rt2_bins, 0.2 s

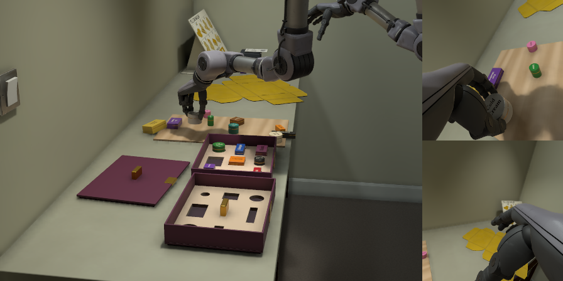R 432 -227 334, 38 42 -82, 92 -13 36, 96, tips 15 -12 123, 26 105 124, 5 106 125, -16 106 122, -40 102 103. L 486 241 85, 1 0 -100, -100 -5 -1, 42, tips 15 -18 124, 23 -75 126, 5 -75 125, -12 -41 59, -27 -38 54. Base. Camera -1128 1328 676, 77 -55 -33, -58 -81 0

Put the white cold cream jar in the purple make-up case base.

0 128 128 128 128 128 128 0 128 128 128 128 128 128 128 128 128 128 128 128 128 128 128 103 136 141 127 128 151 182 128 128 128 128 128 128 128 127 129 128 128 127 128 128 127 128 128 128
